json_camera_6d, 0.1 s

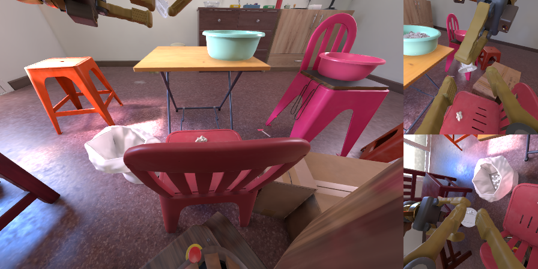R -71 -278 279, -72 44 53, 68 57 45, 17. L -113 -249 268, 92 -6 40, 40 25 -88, 52. Camera 663, 1 -76 -65
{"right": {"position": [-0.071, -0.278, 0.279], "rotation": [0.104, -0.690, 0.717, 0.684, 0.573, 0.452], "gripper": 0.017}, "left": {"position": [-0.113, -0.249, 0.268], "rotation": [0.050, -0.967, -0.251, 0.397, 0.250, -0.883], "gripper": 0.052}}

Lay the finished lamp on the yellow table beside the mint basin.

{"right": {"position": [-0.061, -0.296, 0.308], "rotation": [0.039, -0.754, 0.655, 0.713, 0.480, 0.510], "gripper": 0.000}, "left": {"position": [-0.140, -0.248, 0.256], "rotation": [0.050, -0.967, -0.251, 0.397, 0.250, -0.883], "gripper": 0.052}}
